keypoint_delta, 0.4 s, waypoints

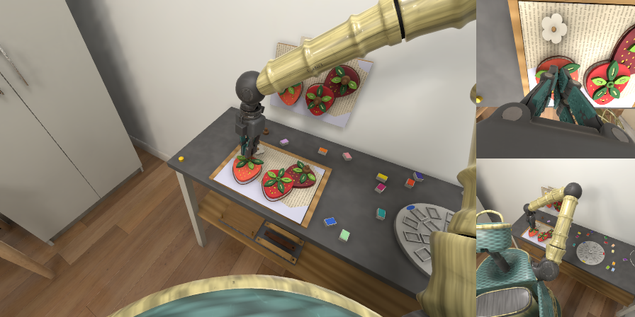R 38 523 547, 1 100 0, 68 -1 -73, 6. Base. Head -8 46. Camera 613, 0 72 69, 100 0 0

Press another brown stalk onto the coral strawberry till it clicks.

R500509500503500496496500504 B500500500
